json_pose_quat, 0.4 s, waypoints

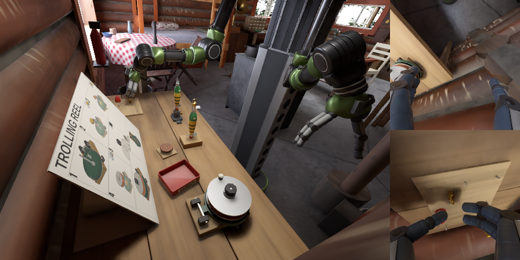R 631 -316 891, 46 8 -88, 16 97 17, 23, tips 0 -21 130, 12 20 131, -12 20 131. L 308 471 1034, 21 17 -96, -66 75 -1, 126, tips 0 75 145, 12 -74 147, -12 -74 147. Base. Camera 826 556 1318, -48 -65 -59, -83 54 9
{"right": {"position": [0.631, -0.316, 0.891], "rotation": [0.232, 0.099, 0.965, 0.065], "gripper": 0.023, "thumb": [0.000, -0.021, 0.130], "index": [0.012, 0.020, 0.131], "middle": [-0.012, 0.020, 0.131]}, "left": {"position": [0.308, 0.471, 1.034], "rotation": [0.128, -0.352, 0.926, 0.045], "gripper": 0.126, "thumb": [0.000, 0.075, 0.145], "index": [0.012, -0.074, 0.147], "middle": [-0.012, -0.074, 0.147]}, "base": [0.000, 0.000, 0.000]}

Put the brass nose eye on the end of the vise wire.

{"right": {"position": [0.631, -0.316, 0.857], "rotation": [0.235, 0.100, 0.964, 0.069], "gripper": 0.024, "thumb": [0.000, -0.021, 0.129], "index": [0.012, 0.021, 0.131]}, "left": {"position": [0.308, 0.471, 1.033]}}
